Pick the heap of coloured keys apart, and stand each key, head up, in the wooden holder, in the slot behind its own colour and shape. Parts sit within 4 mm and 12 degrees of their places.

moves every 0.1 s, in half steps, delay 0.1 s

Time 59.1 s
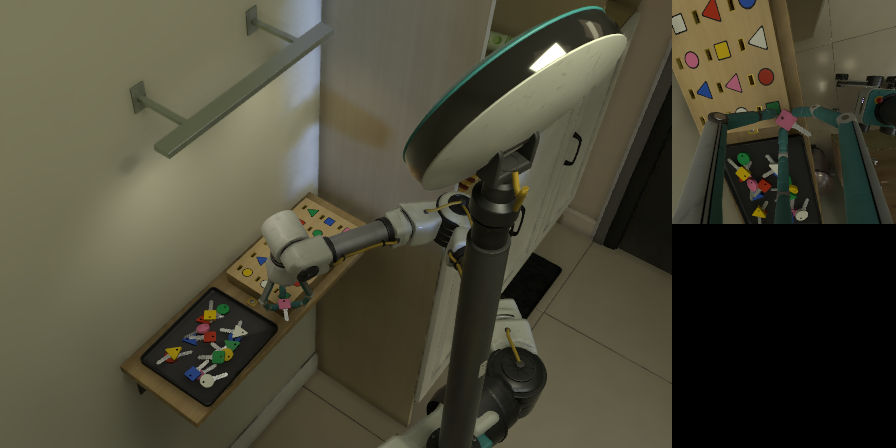C548 R485865522497599516520517403028t500481699i518510699m481509700e575806532

R523468529524476528500
R543464556534468538500
R556464579540464540500
R563468596540466537500
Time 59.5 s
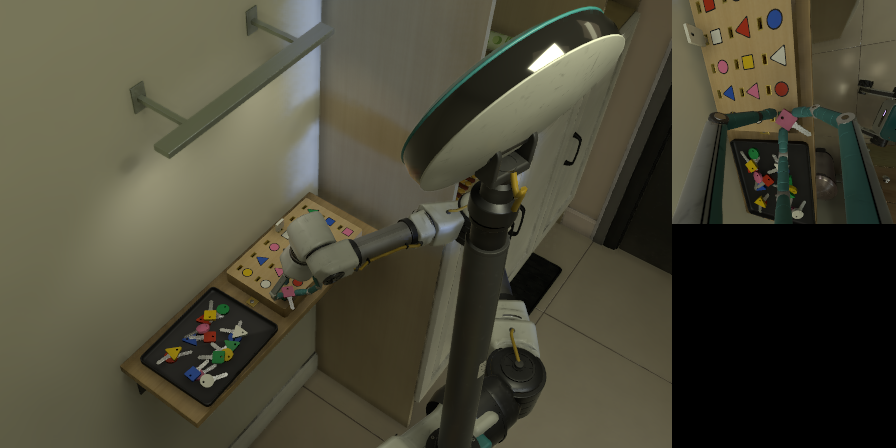C548 R488861529479594528528533410028t500481699i518510699m481509700e587806533

R563472603541468532500
R562474608540472530500
R564478609539474528500
R563482611540476527500
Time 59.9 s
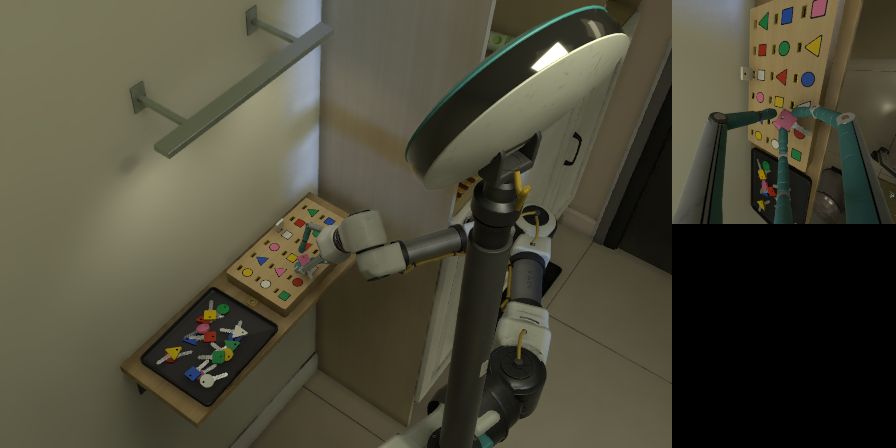C548 R497855549455579542534559427028t500481699i518510699m481509700e615812531

R563486613543476526500
R563490613549476528500
R563494611551476528500
R554502589550478527500
